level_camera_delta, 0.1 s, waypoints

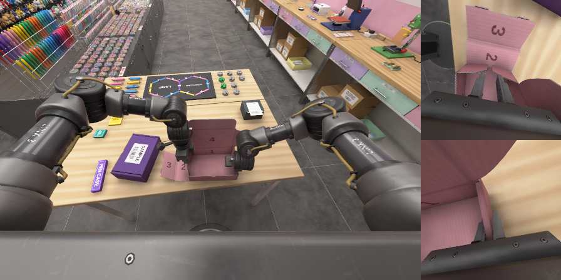R 122 694 364, -1 90 44, 100 0 2, 9. L -113 620 344, -1 100 0, 0 0 100, 25. Base. Head 0 54. Camera 714, 0 81 59, 100 0 0

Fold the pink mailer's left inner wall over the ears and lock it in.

R498505503504500501491 L475469502508532508485 B500500500 E499500
